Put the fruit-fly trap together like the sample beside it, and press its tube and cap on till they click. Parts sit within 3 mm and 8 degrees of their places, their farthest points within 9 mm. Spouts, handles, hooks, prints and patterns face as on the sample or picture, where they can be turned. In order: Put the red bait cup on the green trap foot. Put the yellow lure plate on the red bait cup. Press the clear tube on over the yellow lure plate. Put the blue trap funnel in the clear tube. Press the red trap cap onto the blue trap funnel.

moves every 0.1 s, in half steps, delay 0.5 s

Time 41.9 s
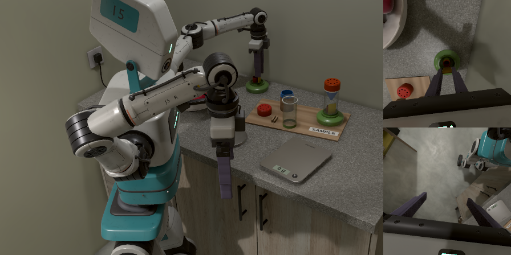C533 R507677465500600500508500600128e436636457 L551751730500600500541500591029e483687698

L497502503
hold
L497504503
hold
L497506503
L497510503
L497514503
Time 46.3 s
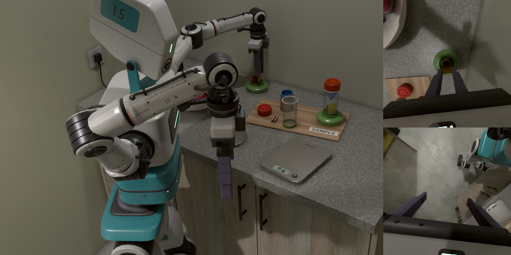C533 R506677465500600500508500600128e436636457 L551751730501600500541500591029e482687699

hold
L502504505
L501504503
L503506499
L503504499
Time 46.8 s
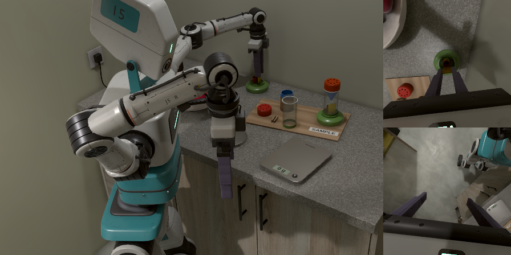C533 R506677465500600500508500600128e436636457 L551751730502600499541500591029e483687699

L502504496
L503504495
L503504495
L500504496
hold
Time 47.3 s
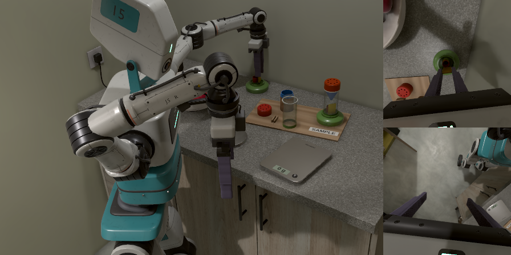C533 R506677465500600500508500600128e436636457 L551751731502600499541500591029e483687698

L496504498
hold
L497502503
hold
L498504504
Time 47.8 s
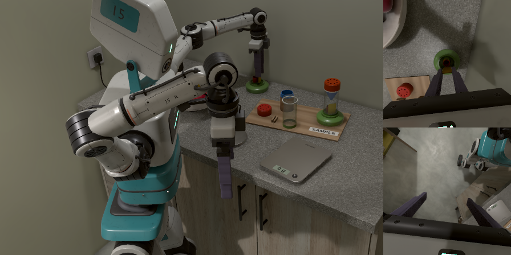C533 R506677465500600500508500600128e436636457 L551751730501600500541500591029e482687699

L496504505
L497504507
L496504509
L496504509
L495506511
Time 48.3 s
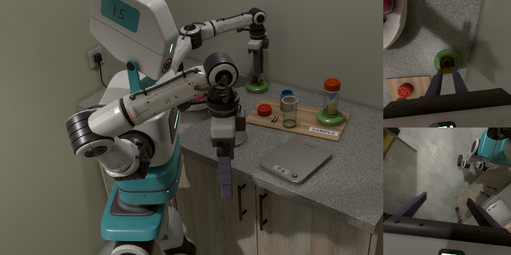C533 R507677465500600500508500600128e436636457 L551751730502600499541500591029e482687699

hold
L498506510
hold
L497506507503500503500
L497506505
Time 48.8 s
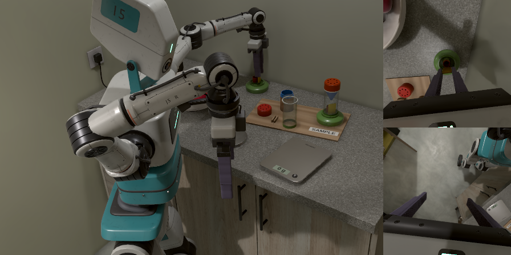C533 R507677465500600500508500600128e436636457 L551751731503600498541500591029e482688699

hold
hold
L497502501502500501500
L497504501500500500500
L498506499
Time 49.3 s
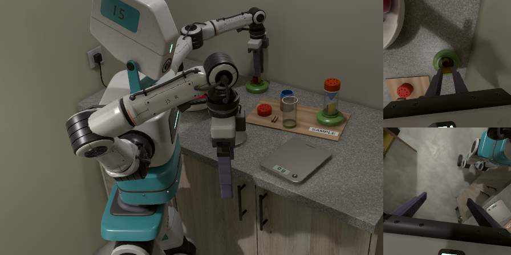C533 R507677465500600500508500600128e436636457 L551752731502600498541501591029e483687699

L500506500500500500500
L500508500
L500506500500500500500
hold
L500506500500500500500
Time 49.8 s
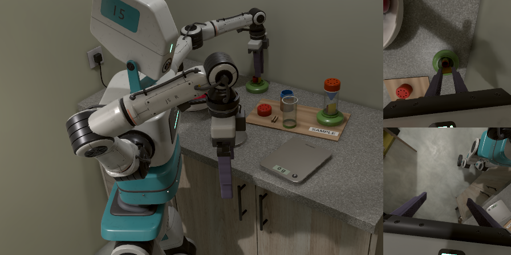C533 R507677465500600500508500600128e436636457 L551752731503600499541500591029e482688699

L502504501
hold
hold
hold
L501504498
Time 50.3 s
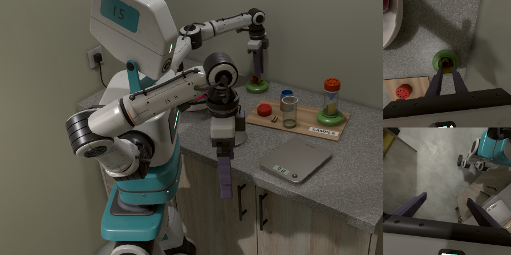C533 R506677465500600500508500600128e436636457 L551752731504600500541499591029e481688699

hold
L499504497
L498504499
L499504502
hold
L498504504500500500500
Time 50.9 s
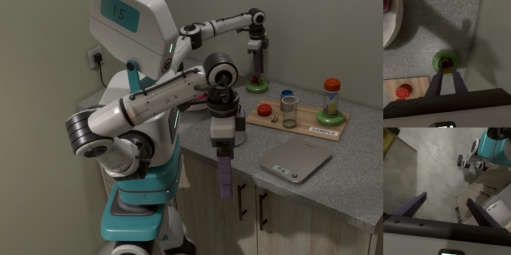C533 R506677465500600500508500600128e436636457 L551752731503600500541499591029e481688699

L500504504
L502504505
L503504503
L502504501
L503504499
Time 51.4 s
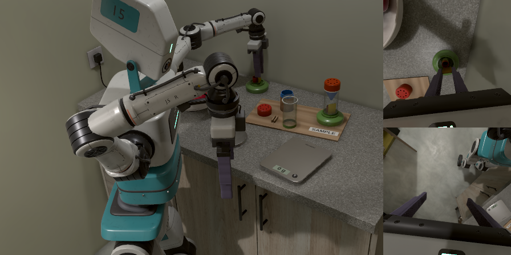C533 R506677465500600500508500600128e436636457 L551752731504600500541499591029e481688699

L503504497
L503504495
L503504493
L502504492
L502504492
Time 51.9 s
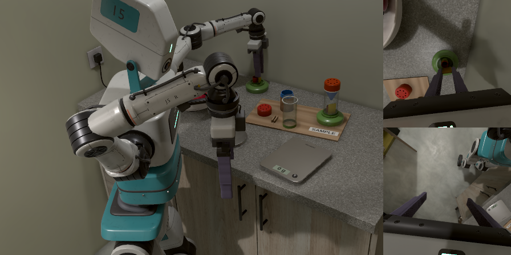C533 R506677465500600500508500600128e436636457 L552752732504600500541499591029e482688699

hold
L501502494
hold
L500502496
L499504497
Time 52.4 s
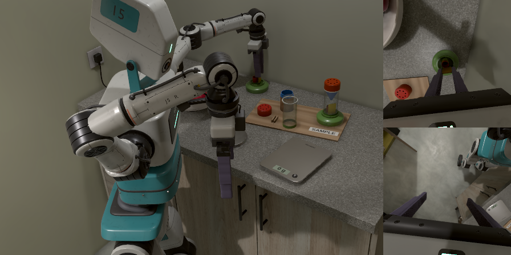C533 R506677465500600500508500600128e436636457 L551752731503600501541498591029e481688699

L498502499
L501502498
L501502498498502499500
L501504498
L501504498500502500500
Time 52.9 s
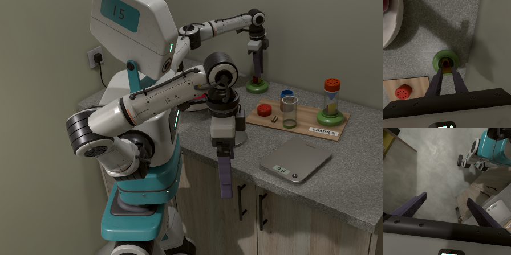C533 R506677465500600500508500600128e436636457 L551752731504600501541498591029e480688700

hold
L502502501500502500500
L502504501
hold
L500504500
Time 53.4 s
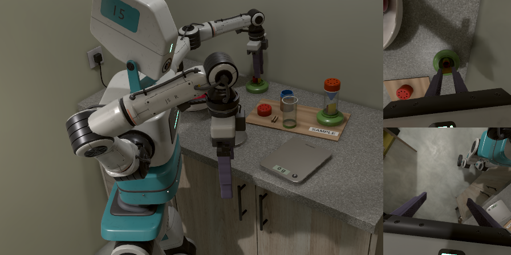C533 R507677465500600500508500600128e436636457 L551753731504600500543499590029e480688700

L500506500
L500508500499500502500
hold
hold
L500506500
hold
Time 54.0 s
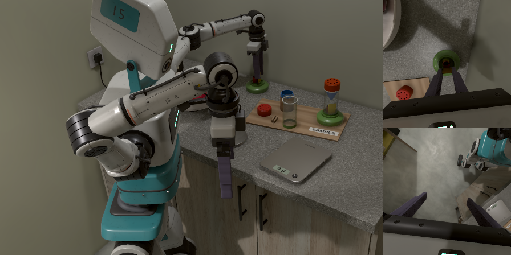C533 R506677465500600500508500600128e436636457 L551753731504600500544498590029e480689700

L499504502
L500502500
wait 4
L500502500500500500516
hold
hold
hold
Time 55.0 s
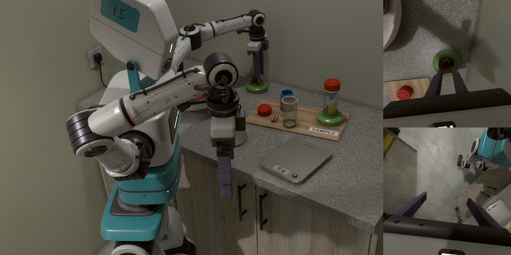C533 R507677465500600500508500600128e436636457 L551753731503600499544499590029e481688699

hold
hold
hold
hold
hold
hold
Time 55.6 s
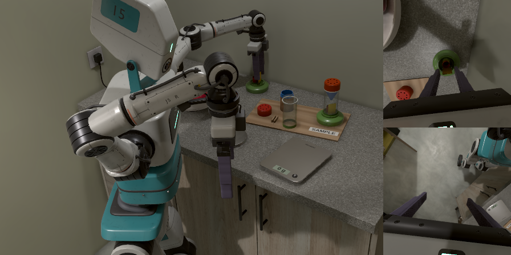C533 R507677465500600500508500600128e436636457 L551754730503600499544499590045e481688699

hold
hold
L500486500
L501472498497500501532
L500462487497496501500
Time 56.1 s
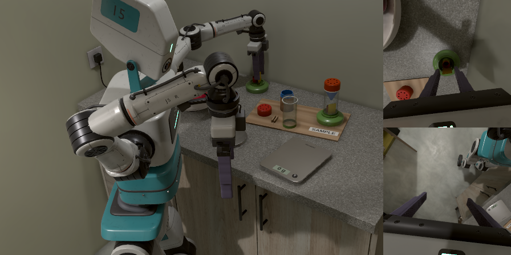C533 R507677465500600500508500600128e436636457 L551754731503600499544499590045e481688699

L499456473500492500500
L497452446502486501500
L498454420501480503500
L500460405499478502500
L502466400499478502500
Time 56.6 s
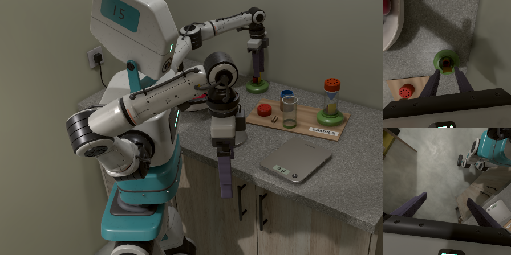C533 R507677465500600500508500600128e436636457 L551748729503600498543501590045e481687699

L508468398499478502500
L513470396499478502500e518480491
L519474397499478502500
L523476398499478502500
L529478399497478503500
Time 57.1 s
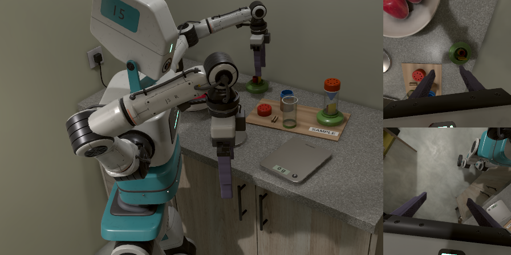C533 R507677465500600500508500600128e436636457 L551737709503600500526499596077e477686701

L533480401497478501500
L539482401499478502500
L543486403499478502500e559470454
L546492409497480501500e555474453
L546498420498482499500e550480453
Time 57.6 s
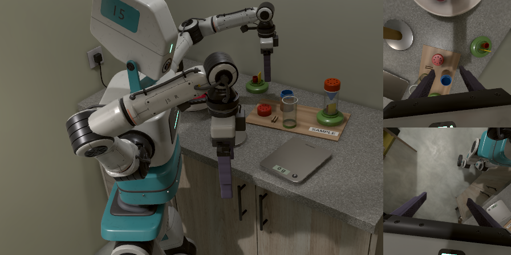C533 R507677465500600500508500600128e437636458 L557729681501600501506499600077e485681696

L538510438500484500500
L527518455500488500500
L515522478498494499500
L505518494
L500510500
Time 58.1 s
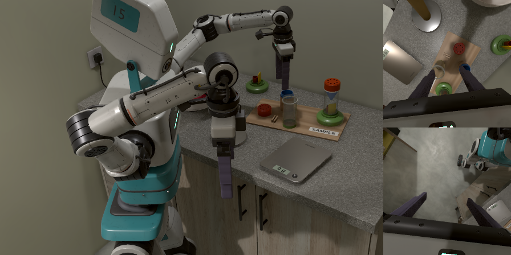C533 R507677465500600500508500600128e436636457 L568726656500600500486500599077e501674684

hold
L500500500
hold
L499502502
L499508502
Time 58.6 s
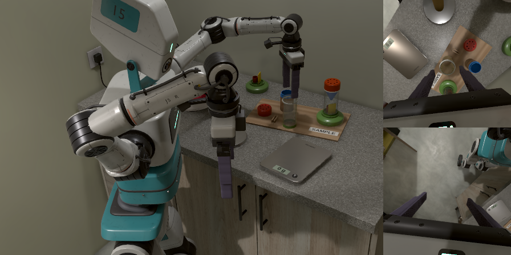C533 R507677465500600500508500600128e436636457 L572731650500600500480500598077e505675681

L499516502
L500524500
L500526500
L499522502
L499516502
L500512500
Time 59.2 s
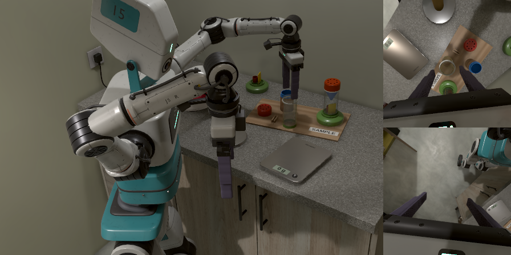C533 R507677465500600500508500600128e436636457 L572733650500600500481500598077e504676681

L500508500
L500504500
hold
hold
L500500500500498500472
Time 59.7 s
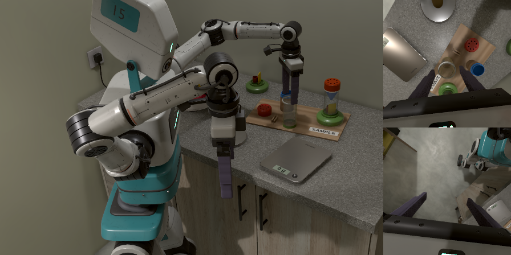C533 R507677465500600500508500600128e436636457 L572738650500600500481500598077e504678682

hold
hold
hold
hold
hold
hold
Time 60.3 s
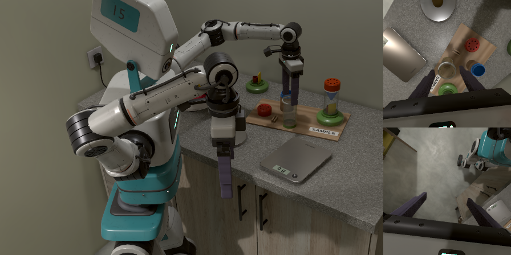C533 R507677465500600500508500600128e436636457 L572738650500600500480500598077e504678682

hold
L500488500
L497474503
L479462517500494500500
L459456536500486500500e462482529
L444456555500482500500
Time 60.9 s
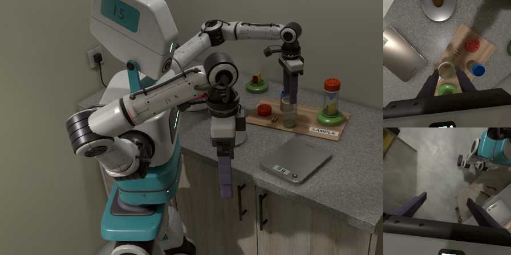C533 R507677465500600500508500600128e436636457 L572738650500600500480500598053e504678682

L433460568500480500500
L433464577500480500500
L440464582501480503500
L446466588501478503500
L453470593501478503500
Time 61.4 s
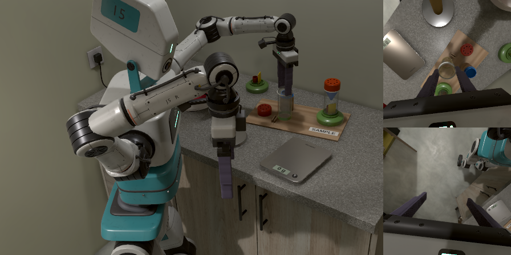C533 R507677465500600500508500600128e436636457 L564729657500600500471500596053e496675688

L461472599502480501500
L471474601500480500500
L481476603500478500500e481494507
L491478606502478501500e489480499
L501480606502480501500e506474492
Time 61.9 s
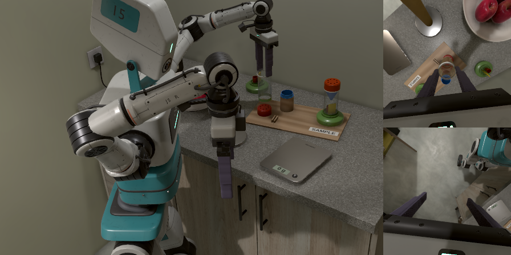C533 R507677465500600500508500600128e436636457 L549720677501600500455500589053e483679697

L510484606503480499500
L517490602504480500500
L521498593504482500500
L522508576504484500500
L520516556503488499500
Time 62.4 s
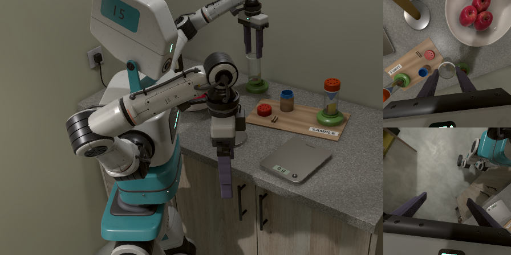C533 R507677465500600500508500600128e436636457 L543714705500600499438501579053e476679700

L513518530503494499500
L507518510
hold
L503504499
L503500499
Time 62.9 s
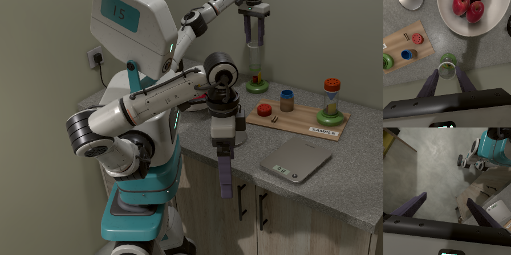C533 R507677465500600500508500600128e436636457 L547714730500600499425501566053e489672692

hold
L500500500
L500508500
L500516500
L499526502498500499500
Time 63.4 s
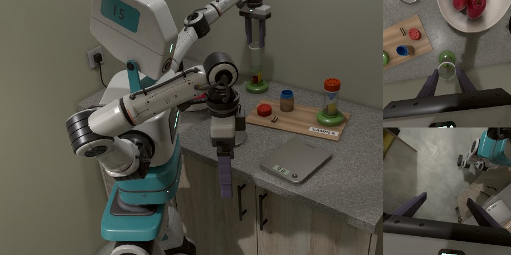C533 R507677465500600500508500600128e436636457 L548717732500600500425500566053e489673692

L497534503497500497500
L497540503495500496500
L497542503495500496500
L497536501495500496500
L497524501497500497500
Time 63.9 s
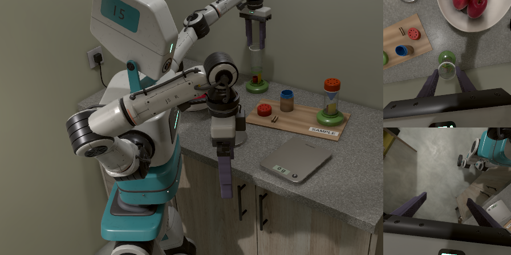C533 R507677465500600500508500600128e436636457 L548719732500600500425500566053e488674693

L500514500
L500512500
L499508502
L498504504
L497502503
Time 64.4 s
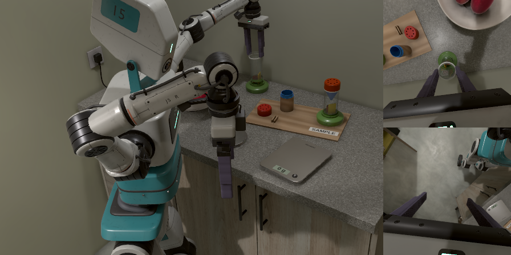C533 R507677465500600500508500600128e436636457 L548729732504600496425506566053e482681698

L497502501502500501500
L503500499503500503500e503490495
L506502496504500506500
L507504494506500507500
L505508494505500504500
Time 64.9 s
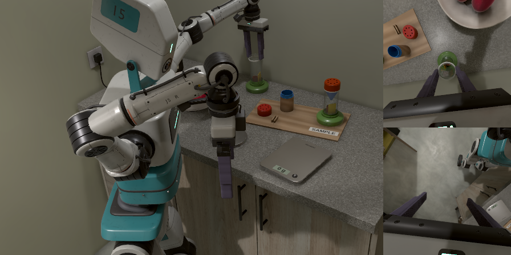C533 R507677465500600500508500600128e436636457 L547732733504600496425506566053e481682698

hold
L500502500502500501500
hold
hold
hold
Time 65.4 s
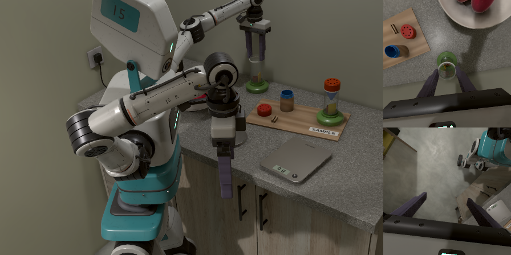C533 R507677465500600500508500600128e436636457 L548733732500600500425500566053e483680697

L500506500
L500510500
L501514503
L501518503
L501522503
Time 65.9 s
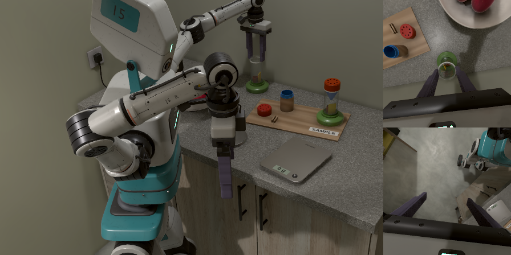C533 R507677465500600500508500600128e436636457 L548733732500600500425500566053e483681697

L501526503
hold
hold
L501520503
L499512502497500501516
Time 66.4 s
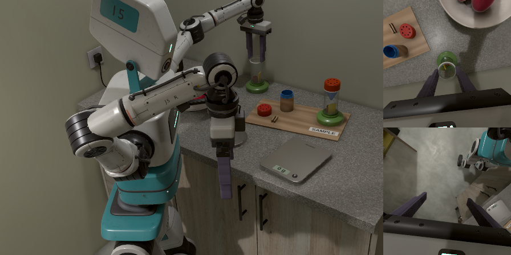C533 R506677464500600500508500600128e436636457 L549733732500600501425500566053e484681697

L500506500
L500502500
L501500498
hold
hold
hold
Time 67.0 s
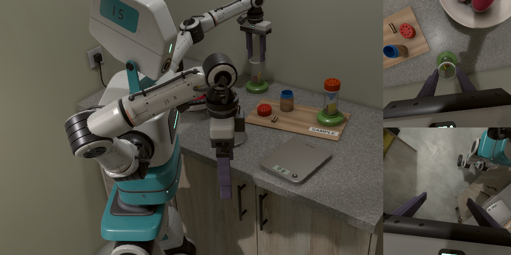C533 R506677464500600500508500600128e436636457 L549733732500600501425500566053e483681697

L500500500
hold
hold
L500488500
L502478496
L508468482
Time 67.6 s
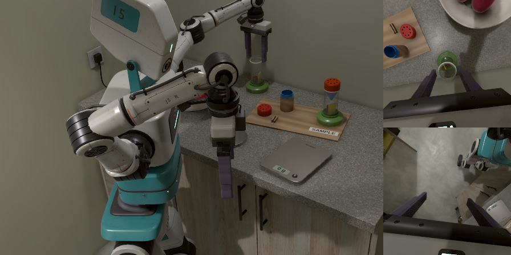C533 R507677465500600500508500600128e436636457 L549733732500600500425500566069e483681697

L519466463503500499500
L530472439
L539482421503500499500
L545494413503500499500
L546502411501500498500e517490488
L544510410502500496500e521488488
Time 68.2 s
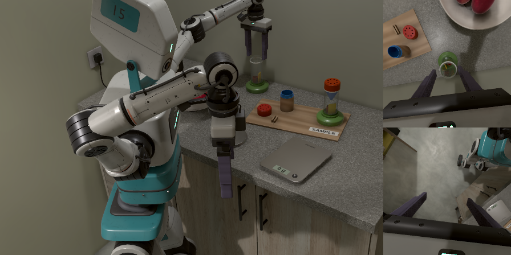C533 R507677465500600500508500600128e436636457 L550728729500600500425500566069e485679696

L544514410
L543522412501500498500
L543530416501500498500
L538540427
L530546439499500497500
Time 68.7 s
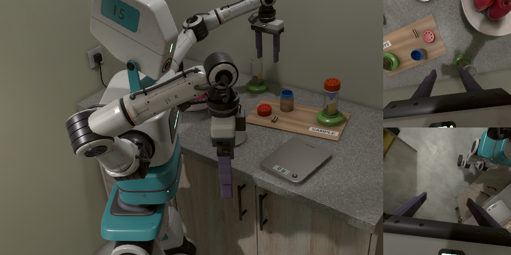C533 R507677465500600500508500600128e436636457 L561725707502600503425499566069e489676694

L520548461500500496500
L509546480e502506501
L503534493e499504502
L501520498500500500500
hold
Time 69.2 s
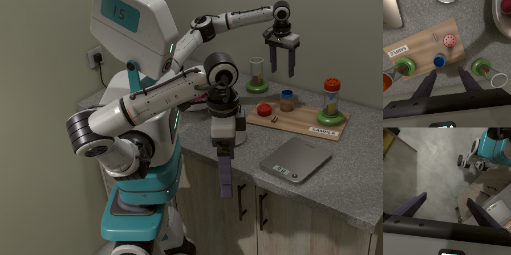C533 R507677465500600500508500600128e436636457 L572733685503600505425499566069e497677688

hold
hold
L500500500
L500502500
L500510500
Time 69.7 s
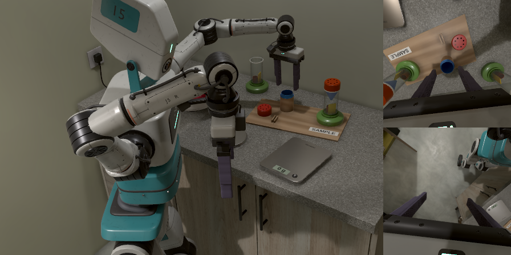C533 R507677465500600500508500600128e436636457 L574742681504600505425500566069e497679689

L500518500
L502524501
L502526501
L499522502
L500516500
L500512500
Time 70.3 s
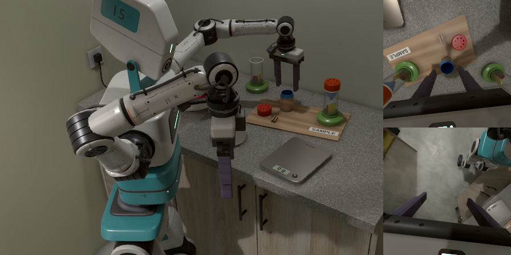C533 R507677465500600500508500600128e436636457 L574744681504600505425500566069e497680689

L500508500
L500504500
hold
hold
L500500500500500500475
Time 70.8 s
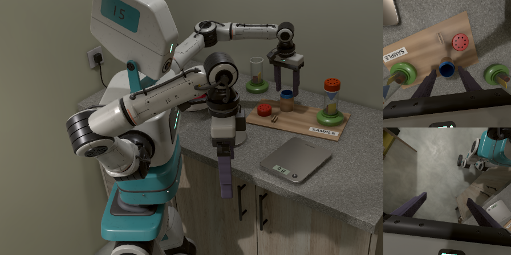C533 R507677465500600500508500600128e436636457 L574749681504600505425500566069e497682689

hold
hold
hold
hold
hold
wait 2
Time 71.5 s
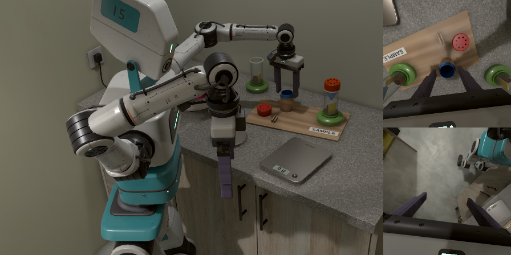C533 R507677465500600500508500600128e436636457 L574750681504600505425500566060e497682689

L500488500
L500472500
L500448500
L499430502
L493418515
L483416532e484468501
L474422552
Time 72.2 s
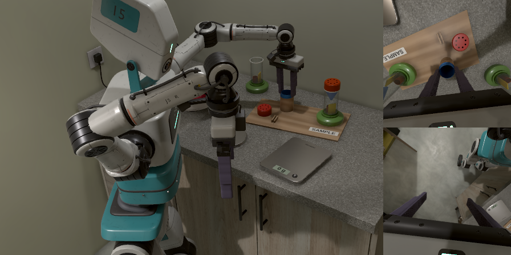C533 R507677465500600500508500600128e436636457 L574748681505600505425500566046e497681689

L467430566
L463442575
L461448579
L460454583
L459458584
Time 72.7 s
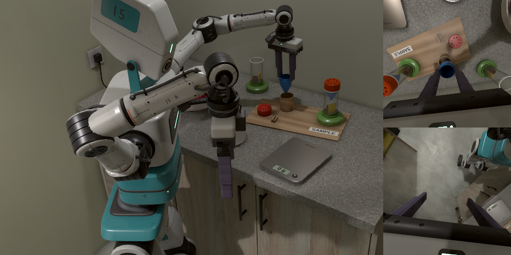C533 R507677465500600500508500600128e436636457 L572728686505600505425500566046e494674689

L459462584
L459468584
L460476583
L463488575
L473504558e496494500
